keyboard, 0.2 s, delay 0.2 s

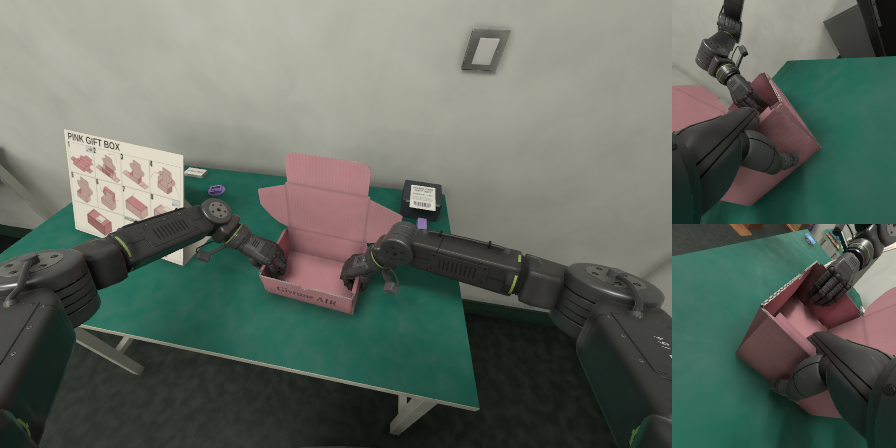R 53 582 353, 12 99 0, -95 11 28, 8, tips 14 30 104, 18 48 105, 3 53 105, -11 51 102, -25 48 91. L -166 572 388, 17 98 -3, -94 17 29, 9, tips 16 -31 105, 18 -49 106, 4 -56 105, -10 -54 102, -25 -53 92. Base. Camera 604, 0 71 71, 100 0 0

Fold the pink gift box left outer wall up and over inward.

R> x8 L> f2 l1 x9
